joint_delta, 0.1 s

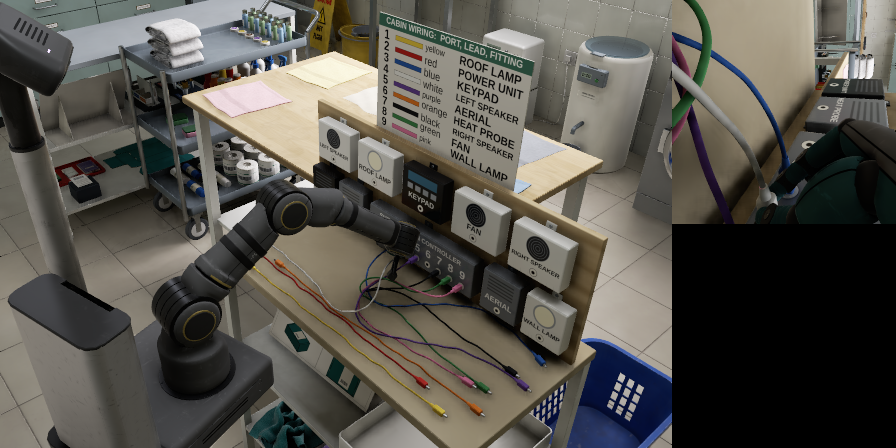R joints 19 49 -9 78 -104 -51 15, 631 -128 68, 62 -15 -77, 23 97 0, 1, tips 12 30 105, 14 48 105, 5 38 53. Torso joints 574. Base. Camera -546 -762 1054, 68 48 -56, 57 -82 -1

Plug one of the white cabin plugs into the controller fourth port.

R505525497456480467508499t505533483i505471483m500500500 B500500500
